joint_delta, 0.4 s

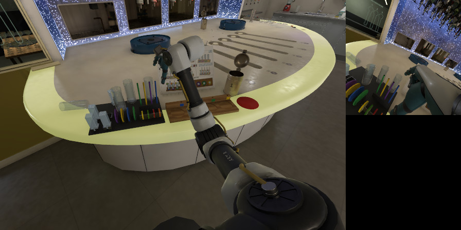R joints 46 29 102 29 -88 20, 607 -363 297, 38 16 -91, 92 -19 35, 69, tips 15 -10 123, 15 103 124, 6 44 75, -10 40 67, -21 39 61. Torso joints 405. Base. Head -35 41. Camera 65 -54 595, 60 -43 -67, -58 -81 0

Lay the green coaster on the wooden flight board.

R521376422378475501494t500504501i500496501m500500500r500500499l500500500 B500500500 E501500
